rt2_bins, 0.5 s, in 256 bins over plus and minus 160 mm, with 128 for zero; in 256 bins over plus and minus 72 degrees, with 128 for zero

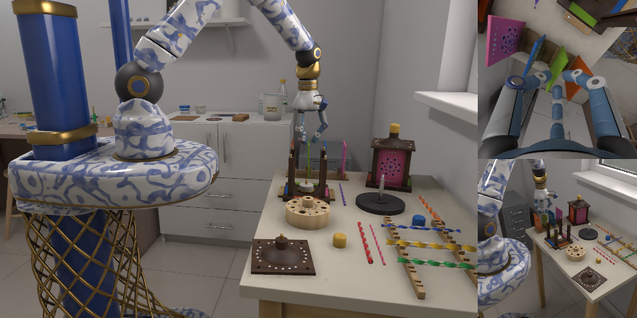R 454 292 121, 4 0 -100, -100 0 -4, 21, tips 0 -19 147, 16 9 147, -16 9 146. Base. Camera 463 -757 363, -20 94 -28, 98 21 -2

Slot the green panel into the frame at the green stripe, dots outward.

0 128 128 120 128 128 128 252 128 135 128 123 125 128 132 125 128 128 128 128
